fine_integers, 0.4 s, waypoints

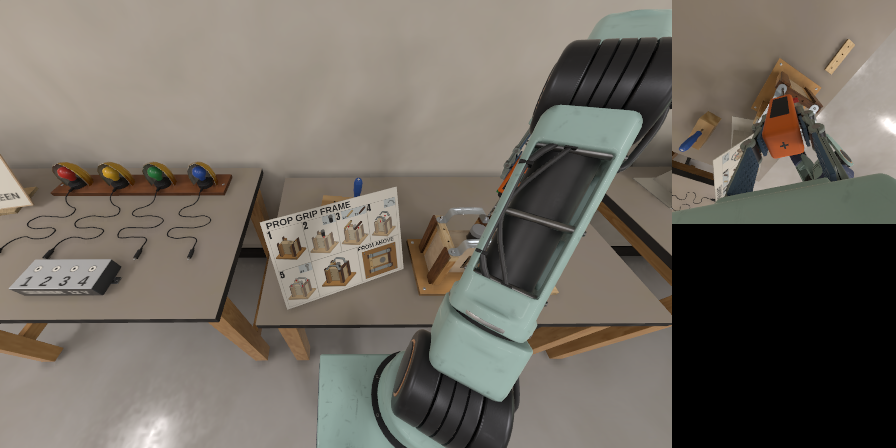R 493 -338 1106, -8 8 -99, -66 -75 -1, 41. Base. Head 0 50. Camera -4 135 1501, 64 0 -77, 0 -100 0
49254,-33794,110610,-28877,10929,1602,4123,0,0,0,-9,8743

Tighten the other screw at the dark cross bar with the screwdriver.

49257,-33794,109996,-28813,10921,1583,3165,1,1,0,-9,8741
